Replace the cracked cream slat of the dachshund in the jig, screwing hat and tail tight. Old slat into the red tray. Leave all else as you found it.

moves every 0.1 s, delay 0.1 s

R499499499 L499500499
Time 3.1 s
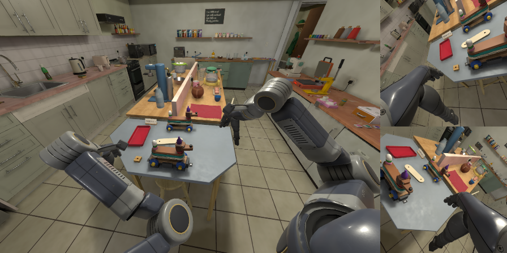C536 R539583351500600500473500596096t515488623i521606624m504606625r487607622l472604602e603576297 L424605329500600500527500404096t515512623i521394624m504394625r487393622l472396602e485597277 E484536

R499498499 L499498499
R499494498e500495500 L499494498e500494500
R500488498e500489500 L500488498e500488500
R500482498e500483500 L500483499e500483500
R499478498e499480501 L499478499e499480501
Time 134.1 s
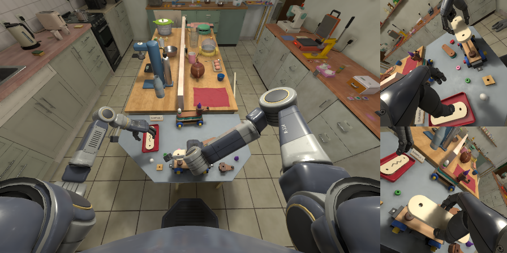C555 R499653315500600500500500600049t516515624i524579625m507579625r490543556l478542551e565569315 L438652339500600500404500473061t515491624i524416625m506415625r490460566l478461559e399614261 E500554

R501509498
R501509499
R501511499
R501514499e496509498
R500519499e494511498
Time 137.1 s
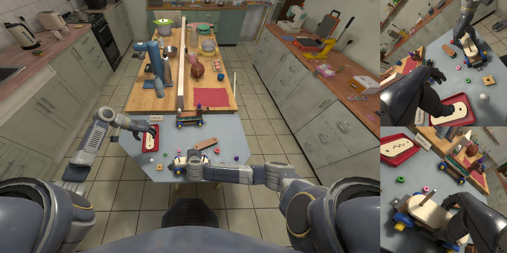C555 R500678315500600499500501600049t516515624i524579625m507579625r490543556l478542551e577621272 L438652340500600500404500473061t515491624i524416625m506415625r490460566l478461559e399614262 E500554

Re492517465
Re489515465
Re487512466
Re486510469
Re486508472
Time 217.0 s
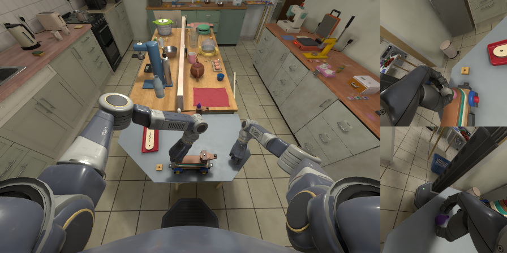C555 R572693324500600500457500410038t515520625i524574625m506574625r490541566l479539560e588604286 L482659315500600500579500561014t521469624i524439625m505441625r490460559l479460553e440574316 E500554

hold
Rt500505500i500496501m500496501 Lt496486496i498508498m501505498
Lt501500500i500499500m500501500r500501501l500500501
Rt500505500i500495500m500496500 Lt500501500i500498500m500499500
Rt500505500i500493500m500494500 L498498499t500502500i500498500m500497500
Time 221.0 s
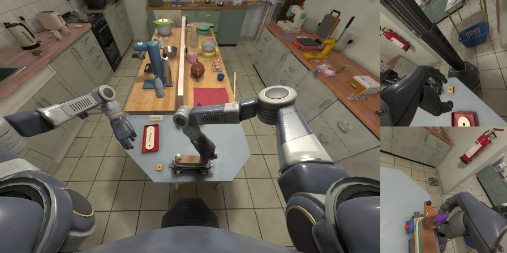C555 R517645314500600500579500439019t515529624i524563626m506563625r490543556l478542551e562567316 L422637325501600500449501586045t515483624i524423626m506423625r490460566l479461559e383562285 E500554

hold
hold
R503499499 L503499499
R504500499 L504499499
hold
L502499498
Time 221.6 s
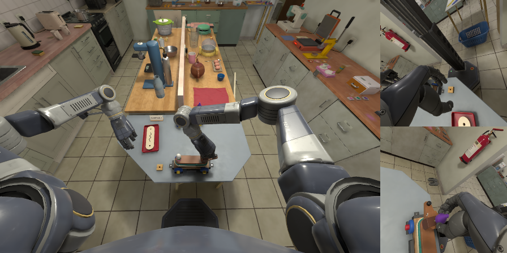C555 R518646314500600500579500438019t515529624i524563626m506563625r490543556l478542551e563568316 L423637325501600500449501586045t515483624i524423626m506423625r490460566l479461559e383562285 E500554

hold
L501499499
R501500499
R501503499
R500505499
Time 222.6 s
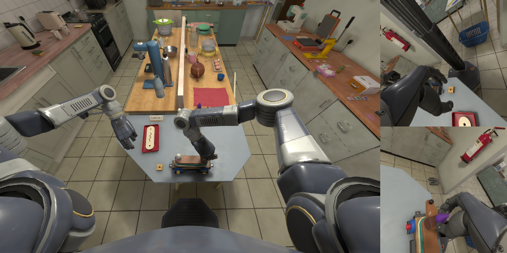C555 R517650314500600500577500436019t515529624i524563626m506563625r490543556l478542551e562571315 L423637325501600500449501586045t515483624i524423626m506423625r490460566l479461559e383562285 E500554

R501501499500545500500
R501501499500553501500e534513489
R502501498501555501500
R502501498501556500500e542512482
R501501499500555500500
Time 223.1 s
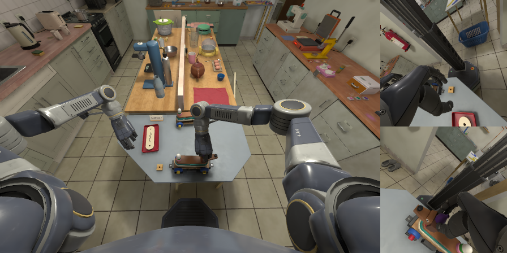C555 R517650314501600501494501400019t514529624i524562626m506563625r490543556l478542551e579576309 L423637325501600500449501586045t515483624i524423626m506423625r490460566l479461559e383562285 E500554

R501501499500555501500e545511472
R501501498500556501500
R501501498500556501500e544507463
R501501499501554501500
R501501499501552500500e533498466
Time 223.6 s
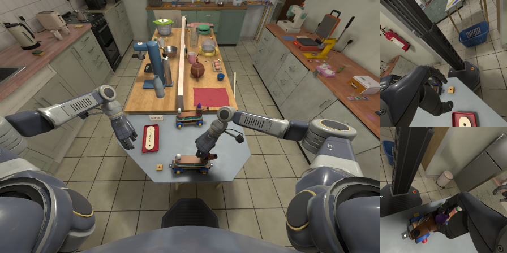C555 R517650314500600500411500454018t514529624i524562626m506563625r490543556l478542551e602581291 L423637325501600500449501586045t515483624i524423626m506423625r490460566l479461559e383562285 E500554

R501501499500549500500
R501501499500544500500
R501501498500540500500e513505478
R501501498500538501500e509522472
R501501497500538500500t504515496i499491497e502539466
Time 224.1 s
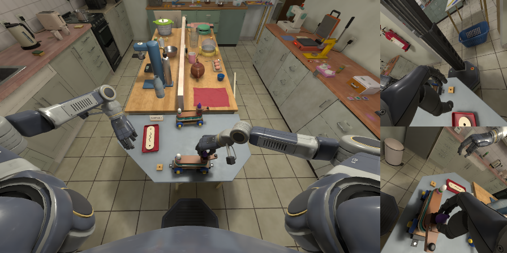C555 R517650314500600500406500533019t514529624i524562626m506563625r490543556l478542551e612582277 L423637325501600500449501586045t515483624i524423626m506423625r490460566l479461559e383562285 E500554

R501501497501539500500
R501501499501542500500
R500501499500548499500
R500501500500553499500
R500501500501556500500
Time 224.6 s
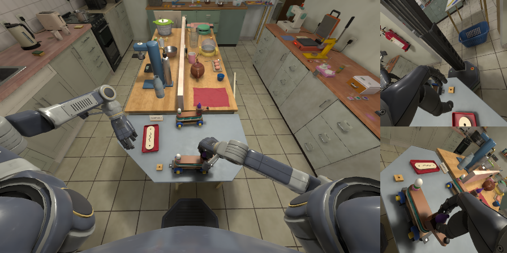C555 R517650314500600500461500592018t515529624i525562626m506563625r490543556l478542551e598613257 L423637325500600500449500586045t515483624i524423626m506423625r490460566l479461559e383562285 E500554

R500500500501553500500
R500500499500541500500
R500500498500530499500
R500500499500525499500
R500499499500524500500
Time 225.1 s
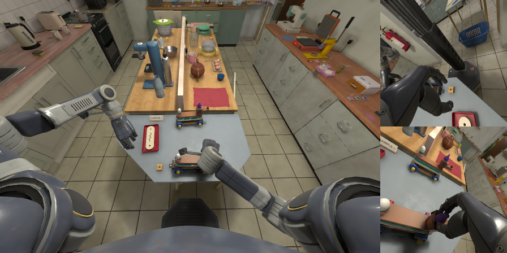C555 R517650315500600500532500595018t514529624i525562626m506563625r490543556l478542551e569630248 L423637325500600500449501586045t515483624i524423626m506423625r490460566l479461559e383563285 E500554

R500500498500519500500
R501501497500510499500
hold
Rt505515496
hold
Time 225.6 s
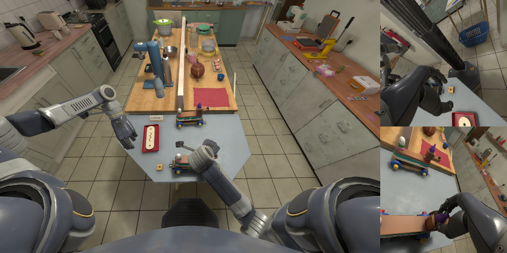C555 R517650315501600500548500588018t514529624i525562626m506563625r490543556l478542551e554632239 L423637325501600500449501586045t515483624i524423626m506423625r490460566l479461559e383563285 E500554

Rt503508498i499495499m500497499
Rt499501500i500499500m500499500
R500499499500499501500t499499500i500501500m500502500
R501497499t499498500i500502500m500503500
R501495500501497500500t500497500i500504500m500504500
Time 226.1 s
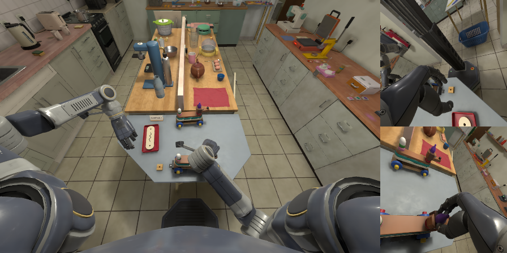C555 R517650315500600500547500588023t514527625i525564626m506566625r490543556l478542551e554632239 L423637325501600500449501586045t515483624i524423626m506423625r490460566l479461559e383563285 E500554

R501496500501490500500t500493500i500509500m500507500r500499502l500499501e526498516
R502499499500483500500t501495500i499508500m500505500r500499504l501498503e542494523
R504501498499481500500t501497500i499504500l501498506e540492516
R502500498500480500500i499501499r500499506l500500504e533491510
R501500498500479500500l500500502
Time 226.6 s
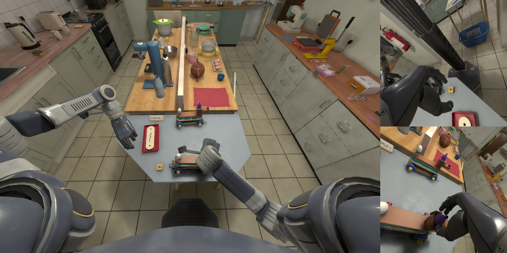C555 R517649315500600501520499598035t515522625i524572626m506571625r490541561l478540556e572629247 L423637325501600500449501586045t515483624i524423626m506423625r490460566l479461559e383562285 E500554

R500500499500469500500r500499505l500500502
R500500499500455500500
R501500498499448500500
R501499498499448501500l501500501
R501499499500450501500l501500501
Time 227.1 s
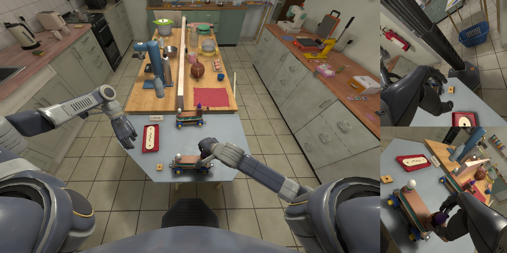C555 R517650314501600499443501582035t515522625i524572625m506571625r490540566l478540558e601610257 L423637325501600500449500586045t515483624i524423626m506423625r490460566l479461559e383562285 E500554

R500499500500454501500e533446537
R500498500500456501500l500499501
R499498501500457501500e508458538
R499498502500457501500
R499498501500454501500
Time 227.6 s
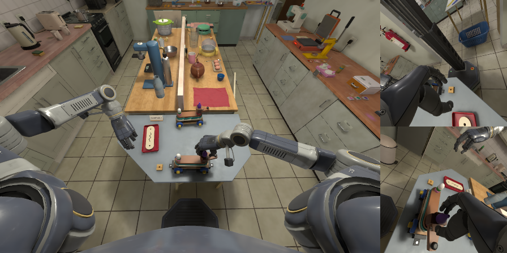C555 R517649314502600500401502512035t515522625i524572625m506571625r490540566l478539559e610586277 L423637325501600500449501586045t515483624i524423626m506423625r490460566l479461559e383562285 E500554

R500499499500450501500
R499499498500447501500
R499499498500446501500e465495540
R500499498500446500500
R500499499500445500500e457490538
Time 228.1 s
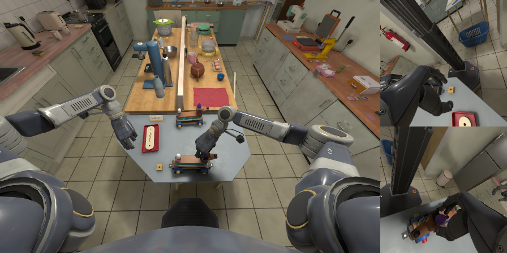C555 R517649314500600501436501424035t515522625i524572625m506571625r490540566l478539559e595584296 L423637325500600500449500586045t515483624i524423626m506423625r490460566l479461559e383562285 E500554

R500500498499445500500e454485536
R501500499500446500500e454480532
R501500499500446500500
R501499499500446500500e458486519
R502500499500446500500
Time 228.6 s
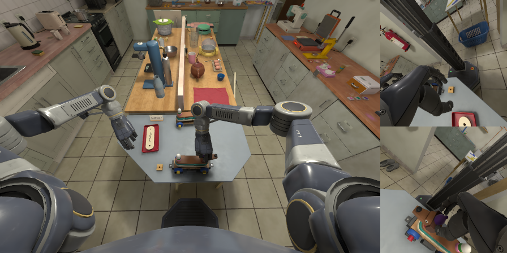C555 R517649314500600500533500406035t515522625i524572625m506571625r490540566l478539559e572575312 L423637325501600500449501586045t515483624i524423626m506423625r490460566l479461559e383562285 E500554

R502500499501446500500e467486511
R501499499500460500500
R501499499500482500500
hold
hold
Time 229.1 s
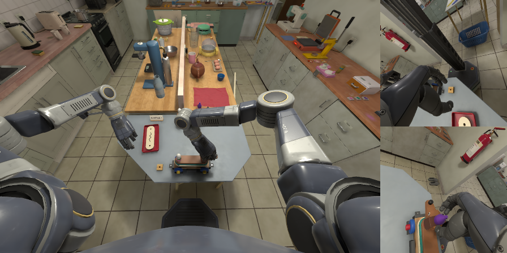C555 R518649314500600500579500439035t515522625i524572625m506571625r490540566l478539559e563571315 L423637325501600500449501586045t515483624i524423626m506423625r490460566l479461559e383562285 E500554

Rt500502500m500499500
R500501499t500506500i500496500m500495500
R500502499500500500500
R501502499t500505500i500496500m500495500
Rt500502500i500496500m500495500
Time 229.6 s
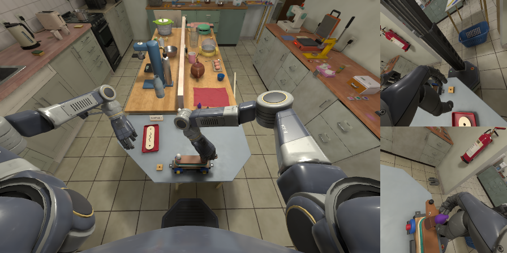C555 R517650314500600500579500439026t515527625i524568625m506567625r490540566l478539559e562571315 L423637325501600500449501586045t515483624i524423626m506423625r490460566l479461559e383562285 E500554

Rt500500499i500496500m500495500
Ri500496500m500495500
Ri500496500m500500499
R501500499500504500500t500499500i500496500
R500500499500523500500i500495500
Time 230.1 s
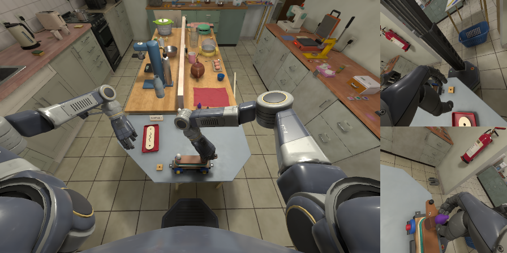C555 R518650314500600500578500437023t515525624i524563625m506564625r490540566l478539559e562572315 L423637325501600500449501586045t515483624i524423626m506423625r490460566l479461559e383562285 E500554

R500500499500544500500t500502500i499499500m500498500e522511493
R501500498500553500500t501507499i499498499m500496499r500500499l501500499
R501500498501554500500t501509499i499497499m500495499r500500497l501501497e536512486
R501500499501554500500t501509498i499496498m500495498
R500499499500554501500r500500497l501501497e543512477
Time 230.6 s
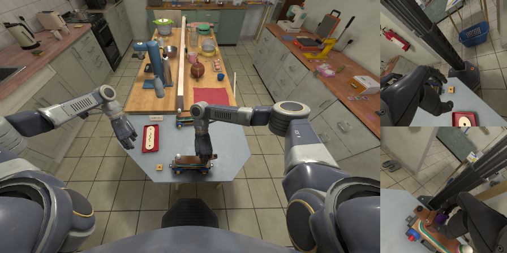C555 R517650314501600500495500400020t515528624i524562625m506563625r490540563l479540557e579579308 L423637325501600500449501586045t515483624i524423626m506423625r490460566l479461559e383562285 E500554

R501500499500554501500r500500497l501501498
R501500499500554500500l500500498e543510468
R501499499500555500500r500500497l500500498
R501499499500554500500t501509498i499495499m500495498l500500498e538506462
R501500499501552500500t501510498m500494498r500501497l500501498
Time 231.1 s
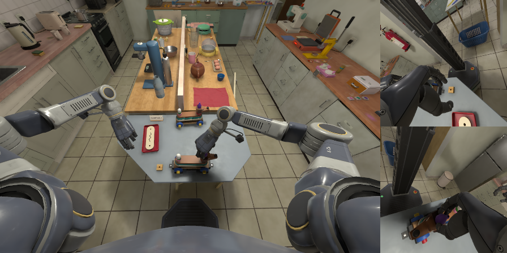C555 R517650314500600500412500453020t515528624i524562625m506563625r490540560l479540553e602584289 L423637325501600500449501586045t515483624i524423626m506423625r490460566l479461559e383562285 E500554

R501500499501550500500t501512497i499494499m500493498l500501498e526497469
R501500498500546500500i499494498r500501498e519501472
R501500499500543500500r500501498l500501499e511515470
R500500499500541500500
R500500498500541500500e495538466
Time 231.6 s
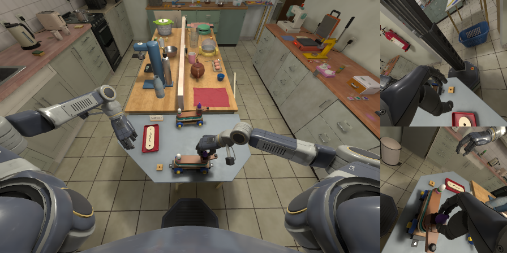C555 R517650314500600500407500537019t514528624i524562625m506563625r490542556l478542551e611589272 L423638325501600500449501586045t515483624i524423626m506423625r490460566l479461559e383563285 E500554

R500500498500543500500r500502499
R500500499500546499500
R501500499500550499500
R501500500501553499500
R501500500501554499500
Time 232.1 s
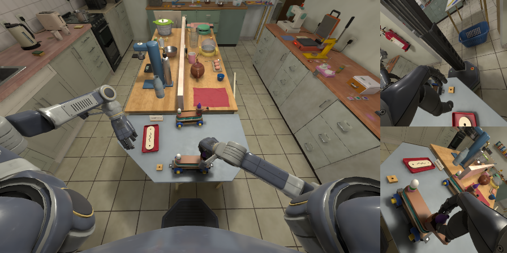C555 R517650315500600500470500596019t514528624i524562625m506563625r490543556l478542551e593618253 L423637325500600500449500586045t515483624i524423626m506423625r490460566l479461559e383563285 E500554

R501499499500549499500
R501500498499538499500
R501500498500531499500
R501500498500528500500
R501501496499520499500
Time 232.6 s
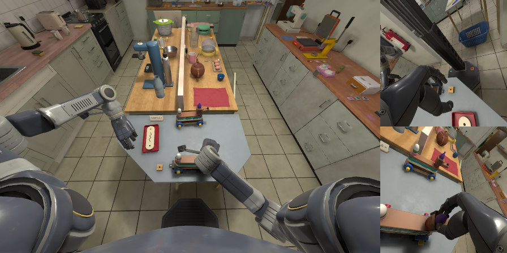C555 R517650315499600501541500591019t514528624i524562625m506563625r490543556l478542551e561631243 L423638325501600500449501586045t515483624i524423626m506423625r490460566l479461559e383563285 E500554

R501501496499509499500
R501500497
Rt502509498i499496499
Rt502507498i499497499m499495497
Rt501503499i500499500m500498499
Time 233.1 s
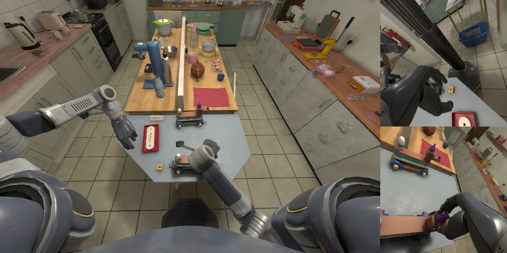C555 R517651315500600500548500588020t515527624i524562625m506562625r490543556l478542551e554632239 L423638325501600500449501586045t515483624i524423626m506423625r490460566l479461559e383563285 E500554

Rt499501500i501500500m500501500
R501498498t499499500i500502500m501502501
R501497499t499498500i500503500m500503500
R501497500501493500500t500497500i499504500m500504500e516500509
R501498500501481500500t500495500i500506500m500508500r500498502l500499502e547497525
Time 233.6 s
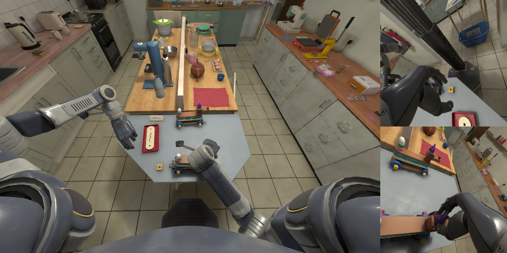C555 R517649315500600500545500589026t514525624i524565625m506566625r490543556l478542551e556632240 L423638325501600500449501586045t515483624i524423626m506423625r490460566l479461559e383563285 E500554

R502500499500474500500t500497500i500506500m500506500r500499504e555492523
R503501498499472500500r500498507l501498505
R501500498499464500500t501500500l501499503e555480514
R500500498500453500500r500500504
R500500497500448500500r500500502l501499503
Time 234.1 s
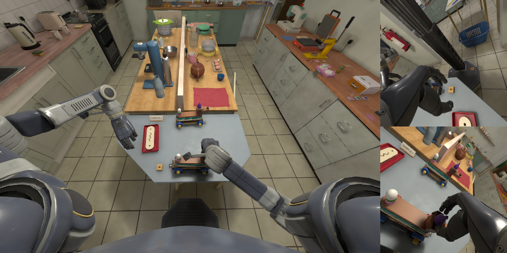C555 R517650315501600500481500598035t515522624i524571625m506572625r490541563l479540556e587622250 L423637325501600500449501586045t515483624i524423626m506423625r490460566l479461559e383563285 E500554

R500499497499447501500r500500502e555455524
R500499499499449501500
R501499500500452501500r500499502l500500502
R500498501500454501500e524448542
R500498501500455501500
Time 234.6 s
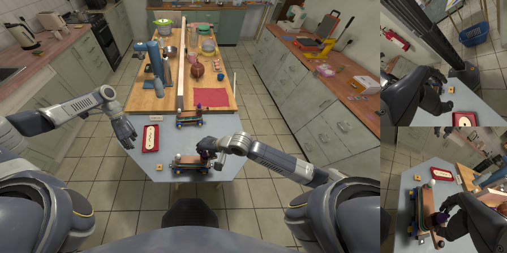C555 R517650314502600499410502543035t515522624i524571625m506572625r490540566l479539559e609595268 L423637325500600500449501586045t515483624i524423626m506423625r490460566l479461559e383563285 E500554

R499498501500455501500
R499498501500453501500
R499498499500450502500
R499499498499447502500
R499499498499446501500
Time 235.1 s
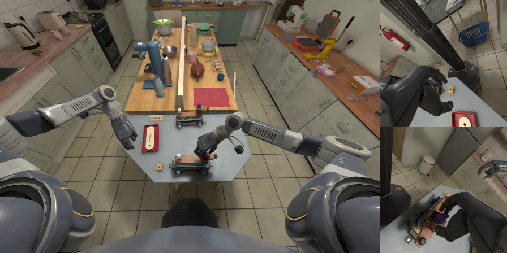C555 R517650314500600500411500454035t515522624i524571625m506572625r490540566l479539560e602587288 L423637325500600500449500586045t515483624i524423626m506423625r490460566l479461559e383562285 E500554

R500499499500446500500e460490542
R500500499501445500500
R500500498500445500500e455483536
R501500498500446500500e454480532
R501499499500446500500
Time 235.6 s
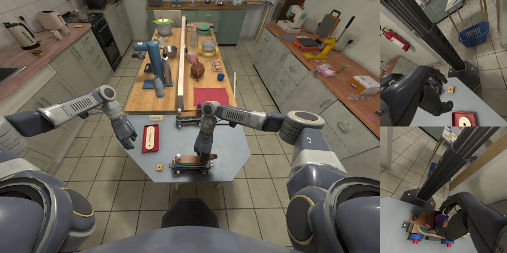C555 R517650314500600500494500400035t515522624i524571625m506572625r490540566l479539560e580579307 L423637325501600500449501586045t515483624i524423626m506423625r490460566l479461559e383562285 E500554

R501499499500446500500e459485519
R501500499500446500500
R502500499501446500500e468485511
R501500499500462500500
R501499499500484500500
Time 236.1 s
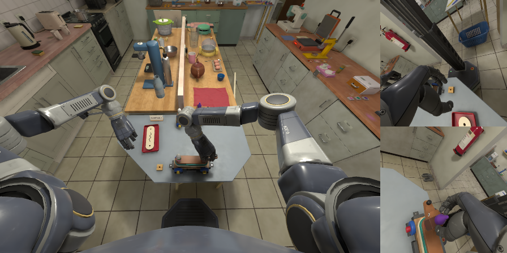C555 R518649314500600500577500436035t515522624i524571625m506572625r490540566l479539560e563572315 L423637325501600500449501586045t515483624i524423626m506423625r490460566l479461559e383562285 E500554

hold
R502500499
Rt500501500i500499500m500498500
R501501499t500504500i500496500m500495500
R501502498t500504500m500495500
